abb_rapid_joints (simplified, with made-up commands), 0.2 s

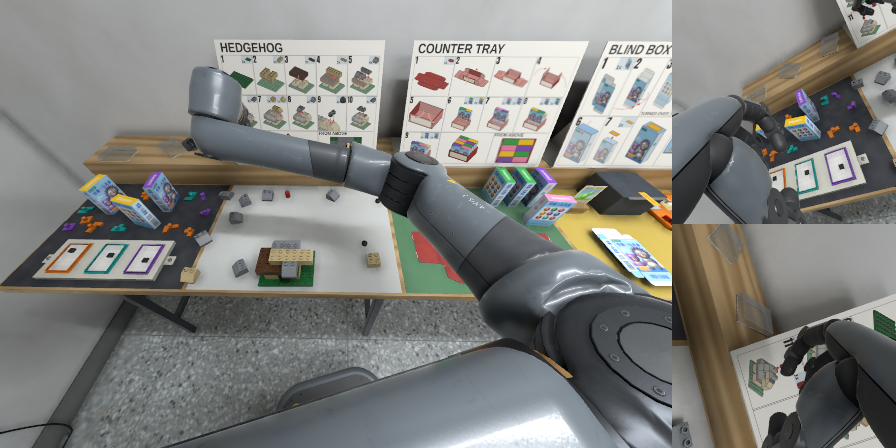R joints 77 17 -59 78 28 -83 42, 693 75 176, 26 -28 -93, 92 36 15, 22, tips 17 19 107, 26 73 109, 6 44 75, -13 40 66. L joints 108 137 -79 140 105 -74 29, 398 386 303, 1 -1 -100, -100 -2 -1, 22, tips 18 -20 107, 26 -73 109, 6 -44 75, -13 -40 67. Torso joints 528. Head -14 51. Camera 124 -18 497, 61 -15 -77, -24 -97 0
T_ROB_R: MoveAbsJ [76.7,17.5,-58.8,77.7,28.1,-82.6,42.5], v10, fine, tool0;
T_ROB_R: g_MoveTo 22.5;
T_ROB_R: Set_thumb [17.5,19.3,107.4];
T_ROB_R: Set_index [26.3,72.8,109.1];
T_ROB_R: Set_middle [5.6,43.8,74.7];
T_ROB_R: Set_ring [-13.1,40.2,66.4];
T_ROB_L: MoveAbsJ [108.3,137.3,-78.8,139.8,104.7,-73.8,29.1], v10, fine, tool0;
T_ROB_L: g_MoveTo 21.9;
T_ROB_L: Set_thumb [17.6,-19.8,107.3];
T_ROB_L: Set_index [26.3,-72.7,108.9];
T_ROB_L: Set_middle [5.6,-43.8,74.8];
T_ROB_L: Set_ring [-13.1,-40.2,66.6];
Set_torso [527.9];
Set_head [-14.1,50.7];

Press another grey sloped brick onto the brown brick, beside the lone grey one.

T_ROB_R: MoveAbsJ [76.3,14.1,-55.5,75.2,31.6,-84.9,51.4], v150, fine, tool0;
T_ROB_R: g_MoveTo 22.3;
T_ROB_R: Set_thumb [17.5,19.1,107.4];
T_ROB_R: Set_index [26.2,72.9,109.1];
T_ROB_R: Set_middle [5.6,43.7,74.5];
T_ROB_R: Set_ring [-13.1,40.2,66.5];
T_ROB_L: g_MoveTo 22.4;
T_ROB_L: Set_thumb [17.7,-19.9,107.3];
T_ROB_L: Set_index [25.9,-72.1,108.8];
T_ROB_L: Set_middle [5.6,-43.8,74.4];
T_ROB_L: Set_ring [-13.3,-40.4,67.0];
